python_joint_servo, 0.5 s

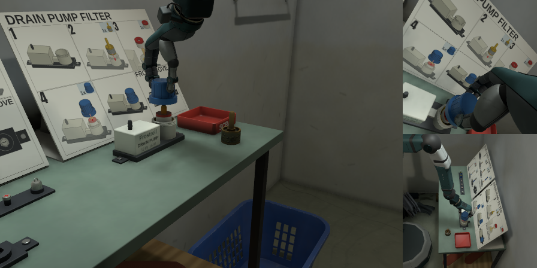R joints 2 70 101 -28 0, 596 -1 947, 0 0 -100, 100 -3 0, 40, tips 15 19 124, 21 73 125, 4 74 125. Torso joints 935. Base. Camera -42 487 1122, 68 -65 -33, -68 -73 2
arm.servo_j([0.030, 1.219, 1.771, -0.493, -0.001])
arm.gripper.move(0.040)
arm.move_thumb(0.015, 0.019, 0.124)
arm.move_index(0.021, 0.073, 0.125)
arm.move_middle(0.004, 0.074, 0.125)
torso.move(0.935)
base.move(0.000, 0.000, 0.000)

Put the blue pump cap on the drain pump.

arm.servo_j([0.027, 1.261, 1.752, -0.529, -0.029])
arm.gripper.move(0.025)
arm.move_thumb(0.016, 0.035, 0.121)
arm.move_index(0.020, 0.064, 0.123)
arm.move_middle(0.004, 0.068, 0.124)
